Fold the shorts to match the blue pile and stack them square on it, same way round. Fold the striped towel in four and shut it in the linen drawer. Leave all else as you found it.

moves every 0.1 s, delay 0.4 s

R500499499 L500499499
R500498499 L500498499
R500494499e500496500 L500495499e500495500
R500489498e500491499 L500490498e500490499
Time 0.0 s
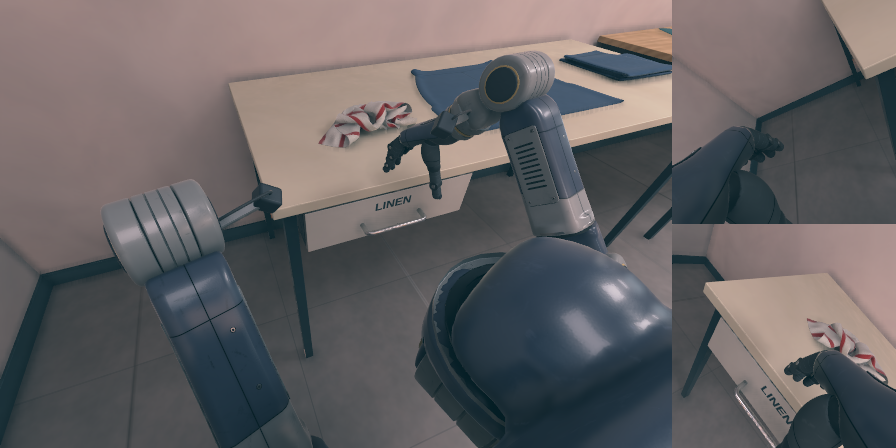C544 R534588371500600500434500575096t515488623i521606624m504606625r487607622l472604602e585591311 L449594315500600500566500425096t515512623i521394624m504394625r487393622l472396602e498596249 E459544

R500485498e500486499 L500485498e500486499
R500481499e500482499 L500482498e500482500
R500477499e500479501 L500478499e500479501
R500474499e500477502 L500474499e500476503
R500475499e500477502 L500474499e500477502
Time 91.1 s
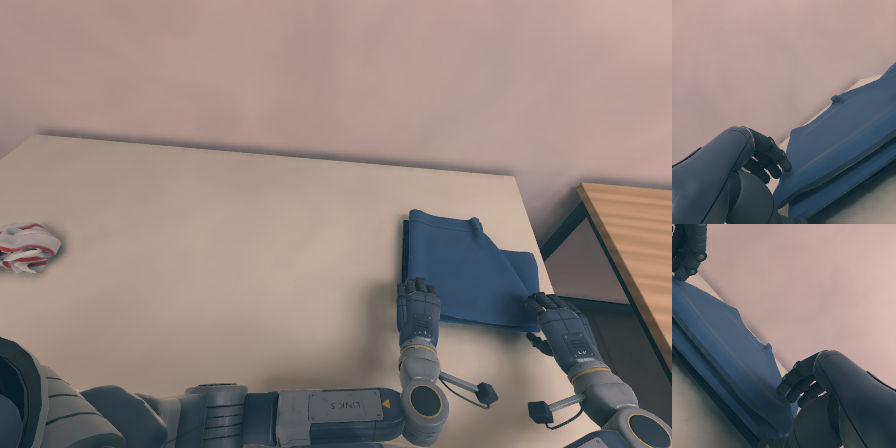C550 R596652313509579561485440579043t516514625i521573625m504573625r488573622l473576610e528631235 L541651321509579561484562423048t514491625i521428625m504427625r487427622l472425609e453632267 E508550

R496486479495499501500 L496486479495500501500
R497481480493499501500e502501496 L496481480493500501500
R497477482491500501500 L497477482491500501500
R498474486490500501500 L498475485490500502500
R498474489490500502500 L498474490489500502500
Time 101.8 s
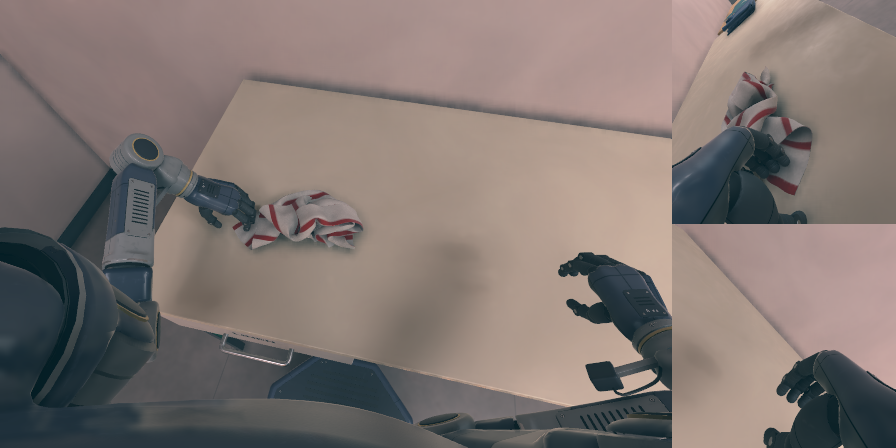C560 R598628292508593537494463593037t515521624i521573625m504572625r488573622l473576610e537629233 L437658339500600500400500504052t515486624i521420625m504419625r487419622l472417609e418622271 E512560

L501502500t500494500i500505500m500504500r500505500l500505500
L502502499
L503502499i500505500m500504500r500505500l500505500
L503502499t500496500i500505500m500504500r500505500l500505500
L503502499t500496500m500504500r500505500l500505500
L502502499t500496500i500504500m500504500r500505500l500505500
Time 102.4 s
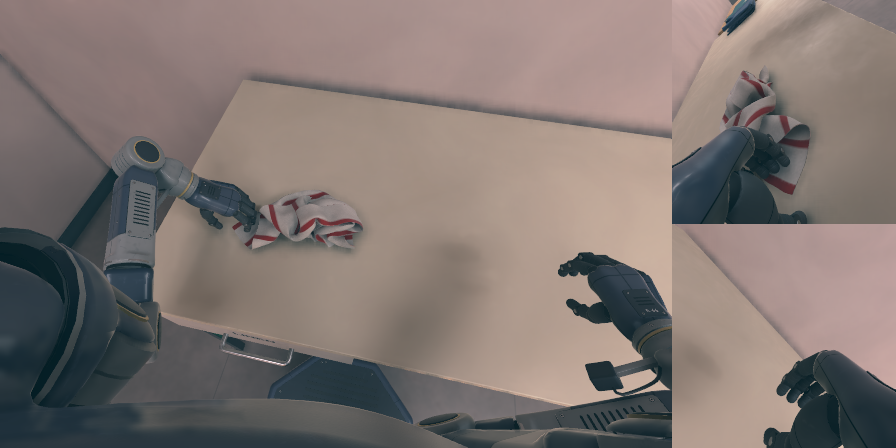C560 R598628292508593537494463593037t515521624i521573625m504572625r488573622l473576610e536629233 L437658339501600500400501504048t515485624i521422625m504421625r487421622l472420609e418622271 E512560

L502502499t500496500i500504500m500504500r500505500l500505500
L503502499t500496500i500504500m500504501r500505500l501505500
L503503499t500495500i500504500m500504501r500505500l501505500
L503503499t500495500i500504500m500504500r500505500l500505500
Lt500494500i500504500m500505500r500505500l500505500
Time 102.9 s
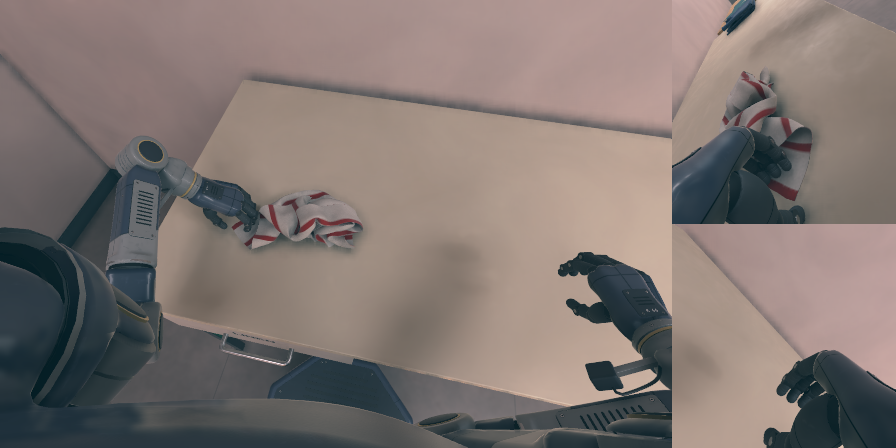C560 R598628292508593537494463593037t515521624i521573625m504572625r488573622l473576610e536629233 L438658339500600500400500504038t515480624i521427625m504428625r488429622l472427609e419623271 E512560

L503503499t500494500i500504500m500504500r500505500l500505500
L503503498t500493499i500504500m500504500r500505500l500505500
L504503498t500492499i500504500m500504500r500505500l500505500
L504503499i500504500m500504500r500505500l500505500
L503502499t500495500i500503500m500504500r500505500l500506500
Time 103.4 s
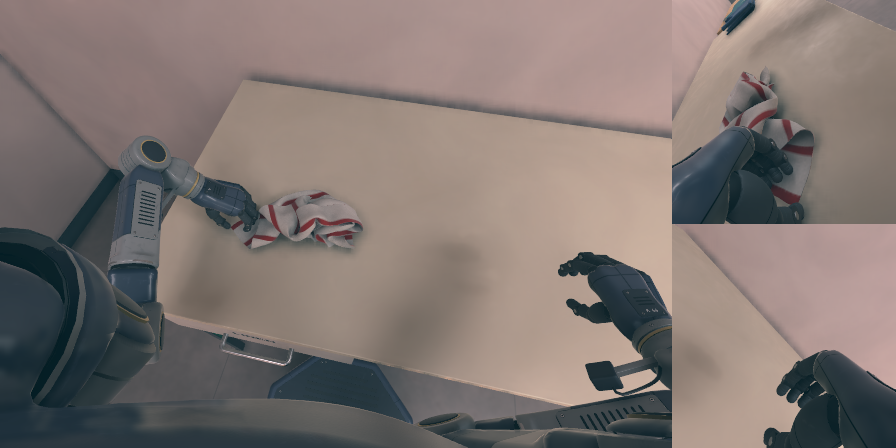C560 R598628292508593537494463593037t515521624i521573625m504572625r488573622l473576610e536629233 L439658339500600500400500504028t515477625i521433625m504435625r488437622l472435609e419623271 E512560

L503502499t500495500i500503500m500504500r500505500l500506500
L503502499t500495500i500503500m500504500r500505500l500506500
Lt500494500i500503501m500504501r500506500l500506500
Lt500493500i500503501m500504501r500506500
Lt500493499i500505500m500505500
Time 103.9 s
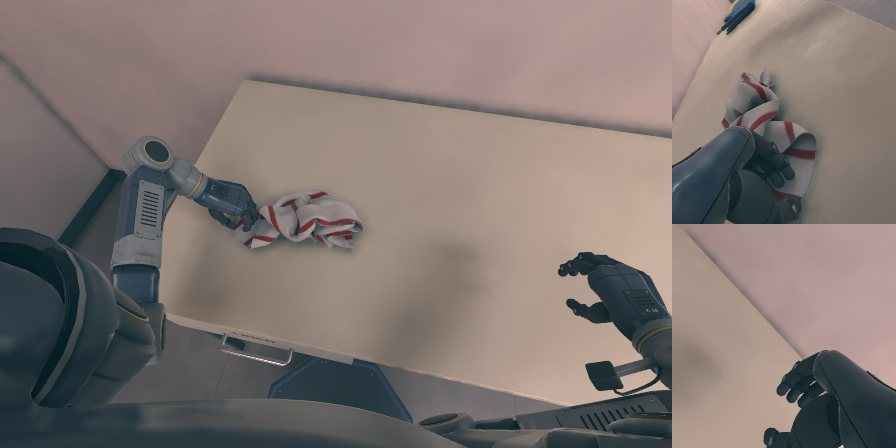C560 R598628292508593537494463593037t515521624i521573625m504572625r488573622l473576610e536629233 L441658339500600500400500503015t515471624i521440625m504441625r487445622l472444609e420623271 E512560

Lt500493500i500506500m500505500
Lt500494500i500506500m500505500
Lt500494500i500506499m500505500
Lt500492499
Lt501488496i499507497m500503498
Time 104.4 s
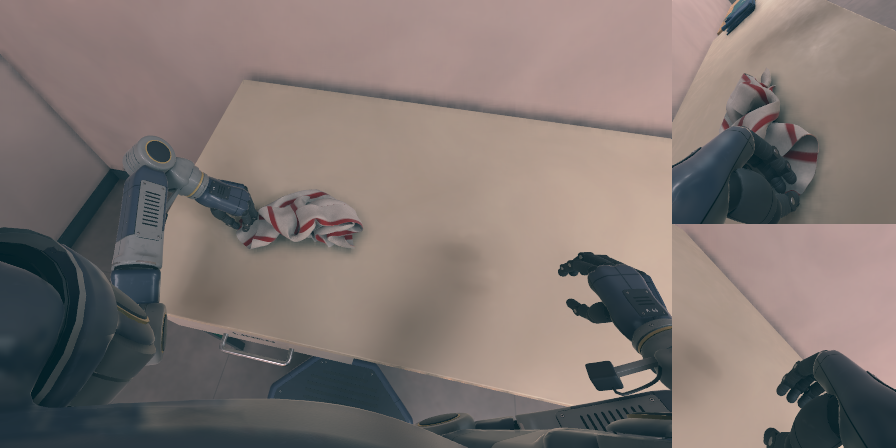C560 R598628292508593537494463593037t515521624i521573625m504572625r488573622l473576610e536629233 L442658339500600500400500504002t515464625i521446625m504448625r487453622l472451610e420623271 E512560

Lt503472488i498513494m501507496
Lt505459478i497520490m501511494
Lt507458475i497521489m501511494
hold
hold
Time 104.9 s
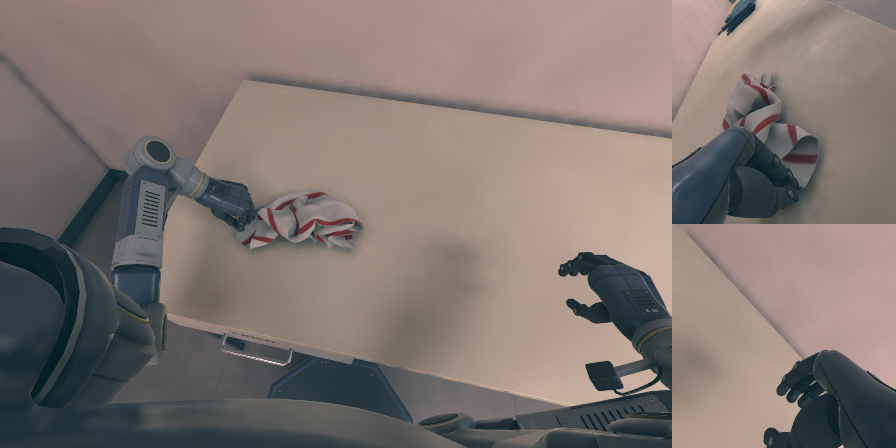C560 R598628292508593537494463593037t515521624i521573625m504572625r488573622l473576610e536629233 L442658339500600500400500504000t515460625i521453625m504452625r487453622l472451609e420623271 E512560

L500498498
L501494499
L501488499t508463477m500512493
L500484499
L500483499
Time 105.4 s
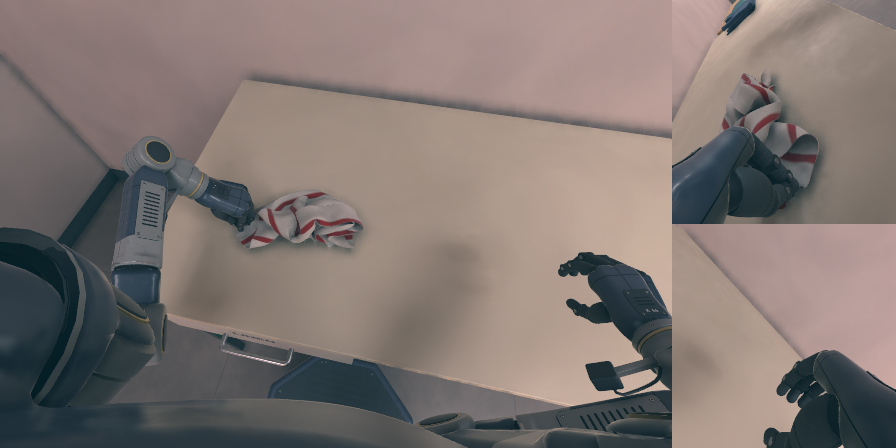C560 R598628292508593537494463593037t515521624i521573625m504572625r488573622l473576610e537629233 L442658339500600500400500504000t513454623i521454624m505452626r487453622l472451609e420623271 E512560

L500484499t508463477
L500486499t502503501i500496501m500498500r500496500l501496500
L500489499
Ll500497500
L501498499t503483493i499509496m500504497
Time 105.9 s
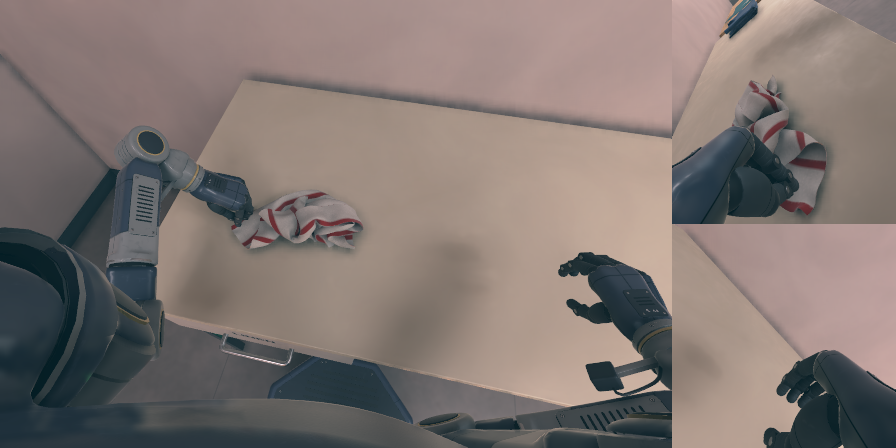C560 R598628292508593537494463593037t515521624i521573625m504572625r488573622l473576610e537629233 L442650339500600500400500504000t513454623i521454624m504451626r487453622l472451609e419622272 E512560

Lm500504498
Lt502490496i499506498m500502499
Lt501499499i499501500m499500500
Lt501501500
Li500501500
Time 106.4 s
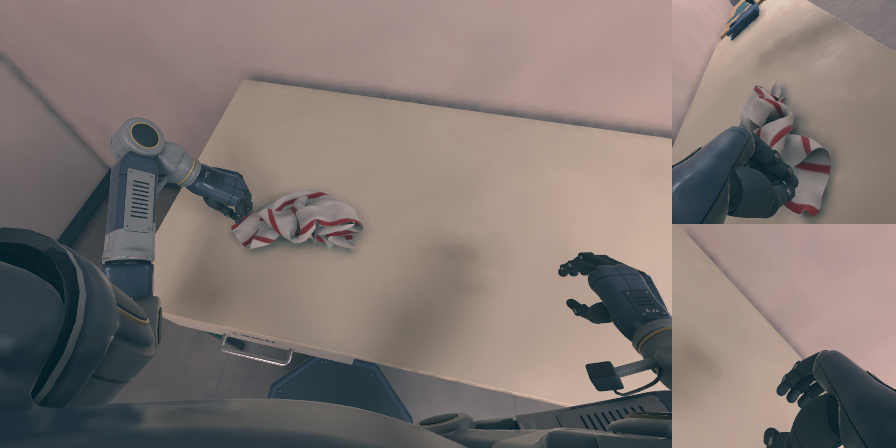C560 R598628292508593537494463593037t515521624i521573625m504572625r488573622l473576610e537629233 L442648339500600500400500504000t514454623i522450625m504450625r487449622l472447609e418622273 E512560

Lt501499499
hold
Lm501500500
Lt501498499i500502499
hold
L501500499500501500500t501500500i500499500m500499500r500498500l500498500
L501502499500502500500t500509501i500491501m500491501r500491500l498491501
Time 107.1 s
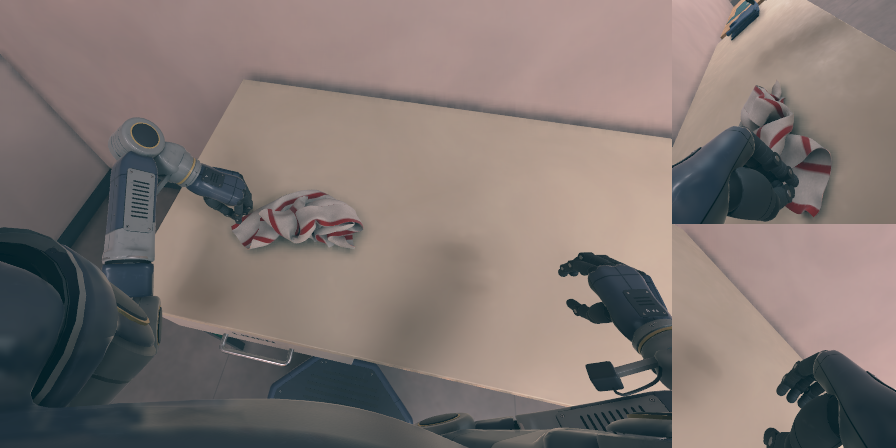C560 R598628292508593537494463593037t515521624i521573625m504572625r488573622l473576610e537629233 L442648339500600500400500504000t513456623i522449626m503449625r487449622l472447609e418622273 E512560

L501503498500503500500t500519501i501483501m499485501r500483501l499486500
L501503498500504500500t500520501i500482501m500483500r500482500l501484500
L501503498500504500500i499487499m500487499l501489499
L500504498501504500500t501506500l501493499
L500504498501504499500i499498499
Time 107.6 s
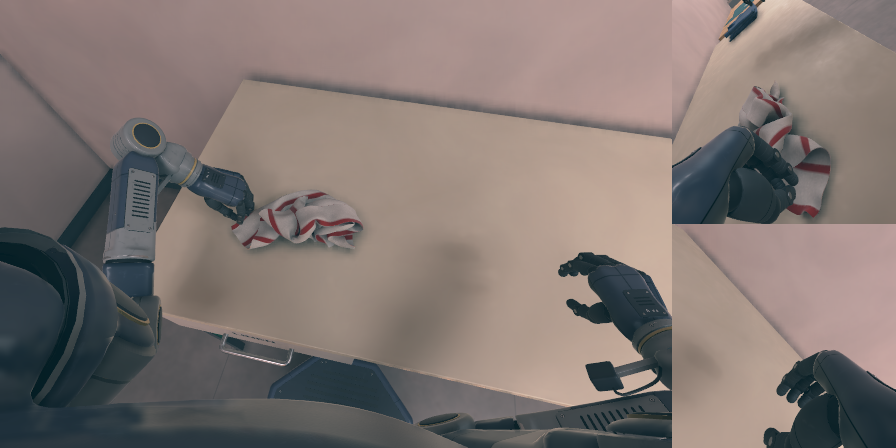C560 R598628292508593537494463593037t515521624i521573625m504572625r488573622l473576610e537629233 L442649339500600500400500506008t514465624i523441626m503441626r487441622l471439610e418622273 E512560

L501503498500503499500
L501503498500503500500t501500500i499501500m501501500
L500503498500504500500
L500504499500503500500
L501506499
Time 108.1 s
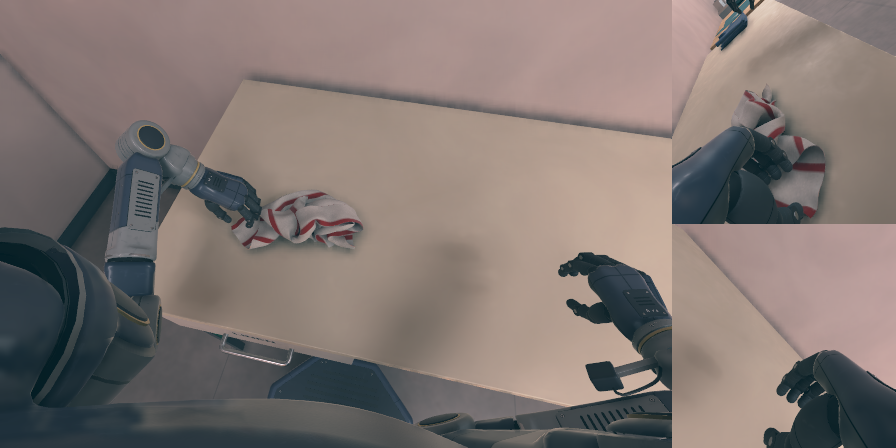C560 R598628292508593537494463593037t515521624i521573625m504572625r488573622l473576610e537629233 L443651338501600500401501513034t515478624i522428626m503428625r487429622l472427609e418621273 E512560

L501508499
L500508499
L500507499
L501507499e498499498
L501508499
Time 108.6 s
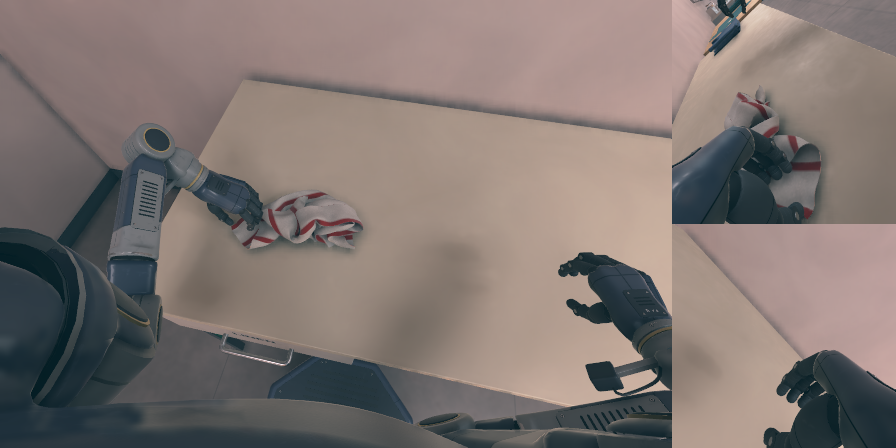C560 R598628292508593537494463593037t515521624i521573625m504572625r488573622l473576610e537629233 L443654338501600500402501517033t515478624i521429626m504429625r487429622l472427609e418622273 E512560

L501508499
L501506498
hold
hold
Lt500499501i501499500
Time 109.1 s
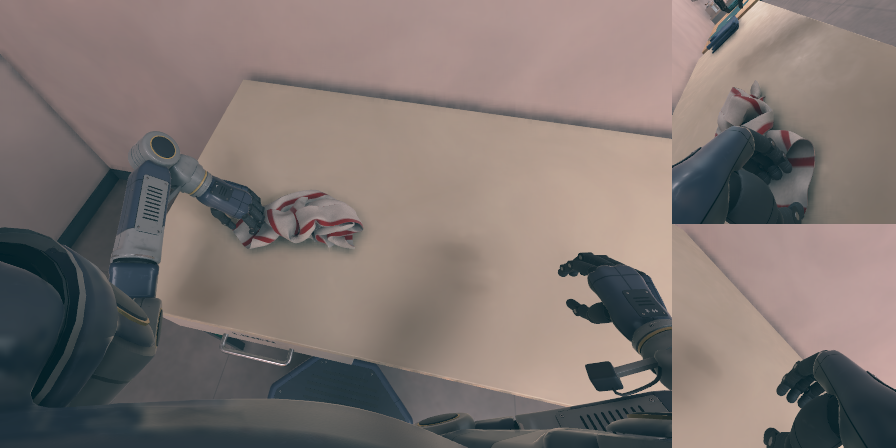C560 R598628292508593537494463593037t515521624i521573625m504572625r488573622l473576610e536629233 L443658338501600500402501517033t515478624i521430625m504429625r487429622l472427609e418622273 E512560

hold
Lt500495500i500504500m500504500r500506500l500506500
Lt500495500
Lt500494500i500505500m500504500r500506500l500505500
Li500505500m500504500r500506500l500505500
Lt501494500i500505500m500504500r500506500l500505500
Lt501493499i500505500m500504500r500506500l500505500
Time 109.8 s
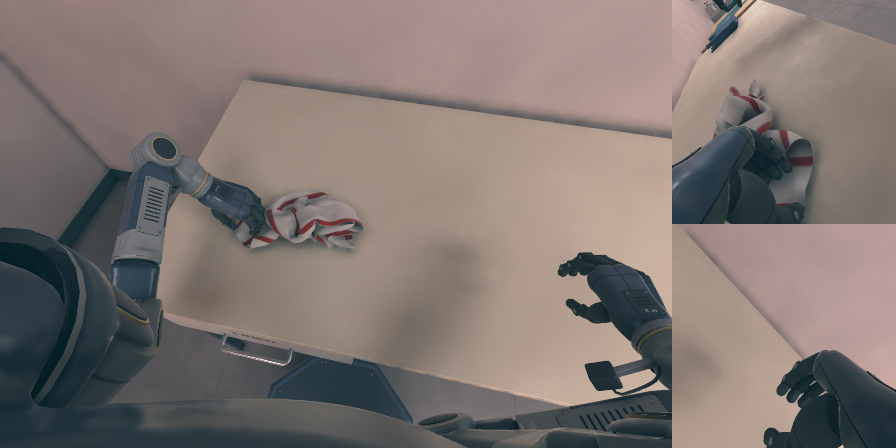C560 R598628292508593537494463593037t515521624i521573625m504572625r488573622l473576610e536629233 L443658338501600500401501517031t514477625i521431625m504432625r487432622l472430609e418622273 E512560

Lt501493499i500505500m500504500r500506500l500505500
L501504499t501493499i500505500m500504500r500506500l500505500
Li500505500m500505500r500506500l500505500
Lt500496500i500505500m500505500r500506500l501505500
Lt500496500i500505500m500505500r500506499l501505500
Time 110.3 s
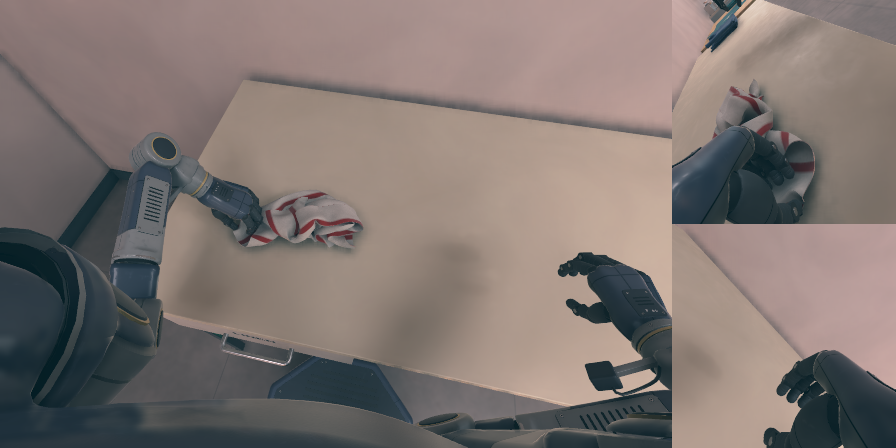C560 R598628292508593537494463593037t515521624i521573625m504572625r488573622l473576610e536629233 L443658338501600500401500517019t514473625i521439625m504438625r487441622l472438609e418622273 E512560

Lt500496500i500505500m500505500r500505499l500505500
Lt500496500i500505500m500505500l500505500
Lt500495500i500505499m500505500r500502500l500505500
Lt500495500i500505499m500505500
Lt500498500m500505500
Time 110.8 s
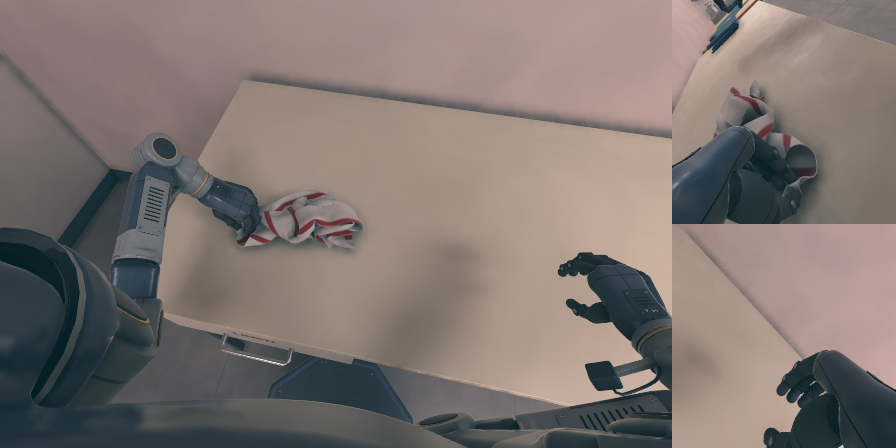C560 R598628292508593537494463593037t515521624i521573625m504572625r488573622l473576610e536629233 L443658338501600500402501517005t515466624i521447625m504445625r487451622l473446609e418622273 E512560

Lt502483494i499510496m500504497
Lt504467486i497518492m500509495
Lt506456476i497523488m501512493
Li496523488
hold
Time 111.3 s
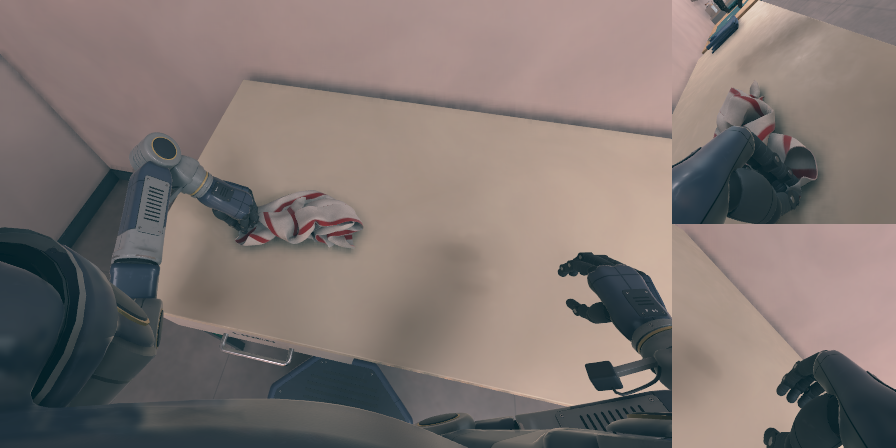C560 R598628292508593537494463593037t515521624i521573625m504572625r488573622l473576610e536629233 L443658338501600500402501517000t515465625i521451625m504450626r487453621l472451609e418622273 E512560

hold
hold
hold
hold
hold
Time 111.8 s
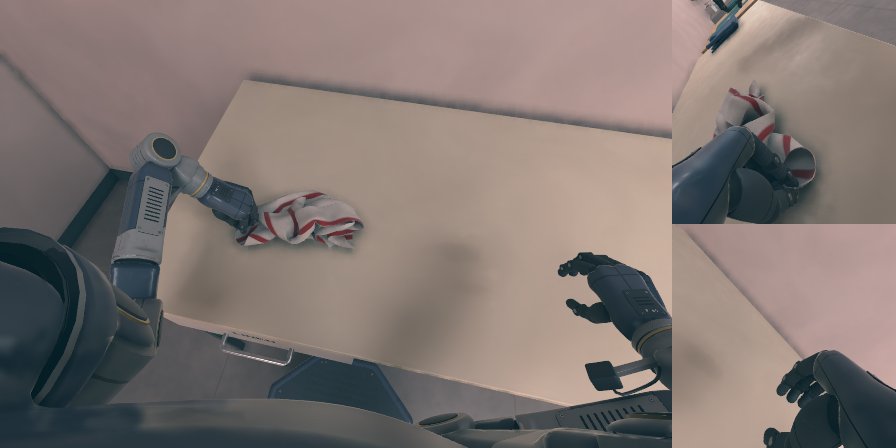C560 R598628292508593537494463593037t515521624i521573625m504572625r488573622l473576610e536629233 L443659338501600500402501517000t513461624i521451625m502450625r487453621l472451609e418622273 E512560

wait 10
R499499500t500491500i500509500m500509500r500509500l500508500 L501497500
R499498500t500483500i500517500m500517500r500517500l500516499 L501491500
R498497499t500484500i500516500m500516500l500515498 L500486500
Rr500510500 L500484499
R499498498 L501484499
R499498499 L501485499e492495504
R498498499l499503499 L501485500e487492504
R497497500 L501484500500499499500e485491503
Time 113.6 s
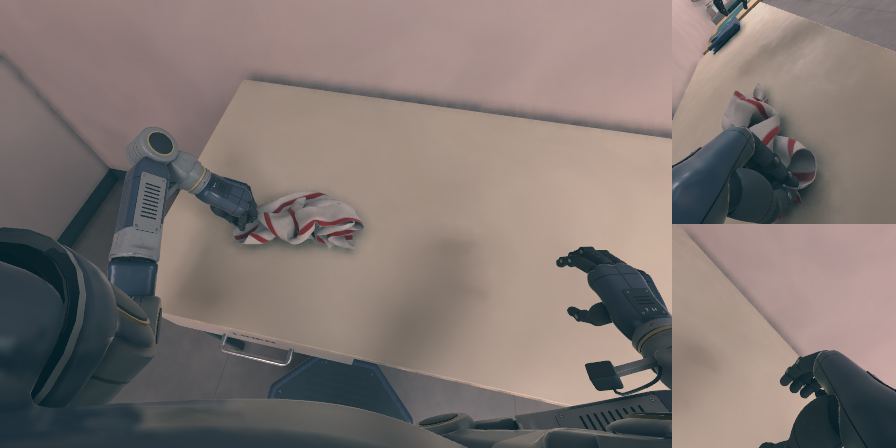C560 R597627292508593537494464593070t515504625i521590625m504590625r488590622l473591609e536629233 L443654338501600500402501517000t513461624i522451625m502450625r487453621l472451609e418621273 E512560

R495494501502498501500 L506477502500494497500e485491501
R492492503503495502500 L511468504501489494500e486492499
R490491504503494502500 L514464504502487493500e492495499
R490491504503494503500 L515464504501486493500
R490490504504495503500 L515464505501486493500
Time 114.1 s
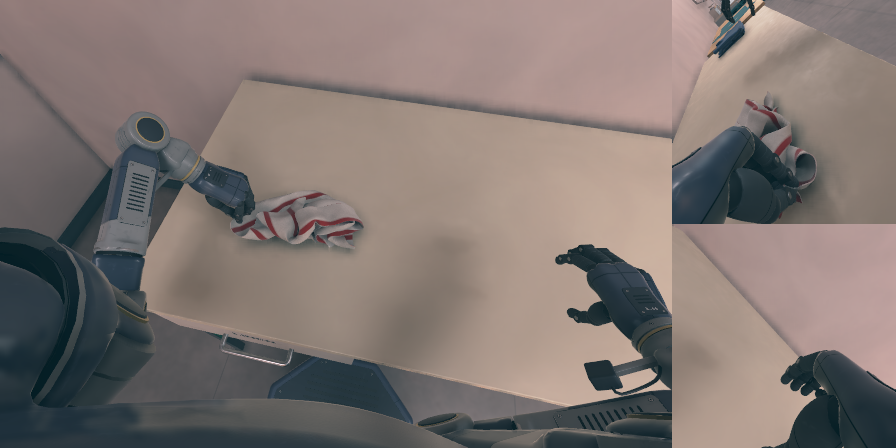C560 R596625292507592538493462592072t515503624i521590625m504590625r488591622l473591608e536629233 L445644339503600500401503514000t513461624i522451625m502450625r487453621l472451609e411617275 E512560

R490490504504495502500 L515465505502486493500
R490491504504494502500 L514465505502486493500
R490491504504494503500 L514465505501486493500
R490490504503495503500 L515464504501486493500
R490490504503495502500 L515464504502486492500e498497504
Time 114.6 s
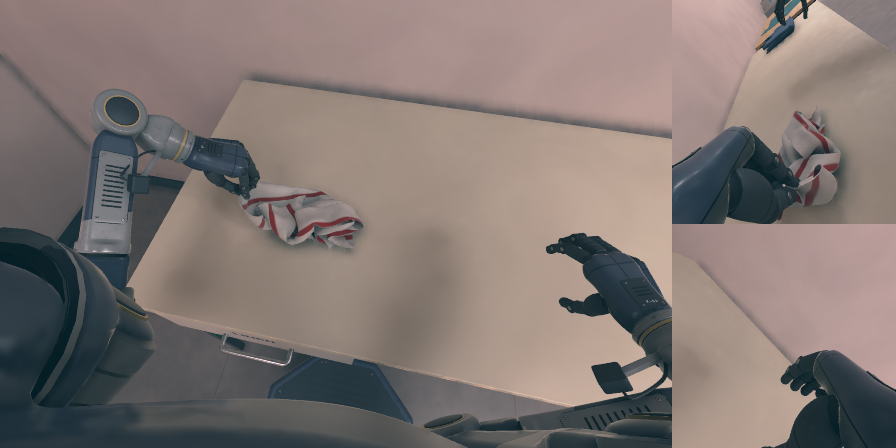C560 R590620295499590544486456589072t515503624i521590625m504590625r488591622l473591608e539630232 L453624342515599505402516488000t513461624i522451625m502450625r487453621l472451609e410617275 E512560

R490491504504494502500 L514464505502486492500
R489491504504494503500 L514465505502486493500
R490490505503495503500 L515465504501486493500
R490491505503495502500 L515465504502487493500
R490492504504495502500 L513465506504489494500e502494515
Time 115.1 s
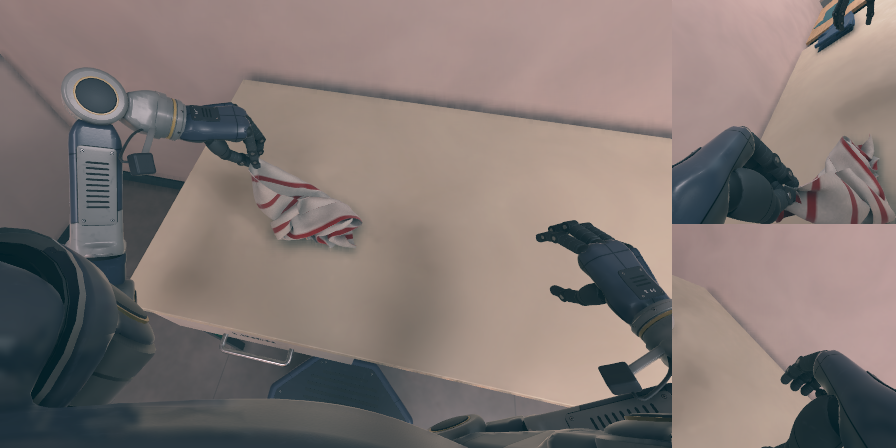C560 R584615298490587549478450584072t515503624i521590625m504590625r488591622l473591608e542630232 L461604346526596513412529464000t513460624i522451625m502450625r487453621l472451609e410615278 E512560

R489492503503495502500 L511465507505490495500
R489493502502495502500 L510465507505491495500
R489493502503495501500 L509465507506491496500
R489494502503496501500 L510465507506491496500
R489493502503496501500 L510465507506491495500
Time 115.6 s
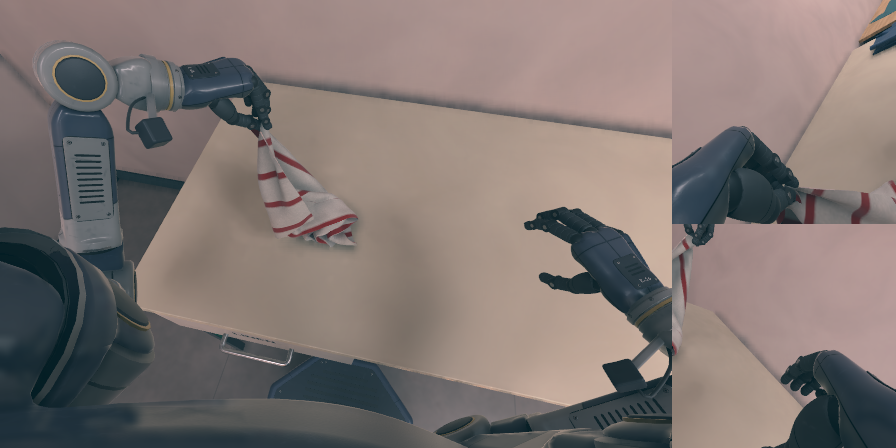C560 R577610301481583553473444578072t515503624i521590625m504590625r488591622l473591608e544630231 L469585350533591525426541447000t513460624i522451625m502450625r487453621l472451609e410612286 E512560

R489493503503495501500 L510465506506491495500i496524487
R489493503502495502500 L510465506506491496500
R489494502502496502500 L511465507506491496500
R489494502503496501500 L511465507506491496500e500476522
R488493502503495501500 L511465507506491496500e501475521
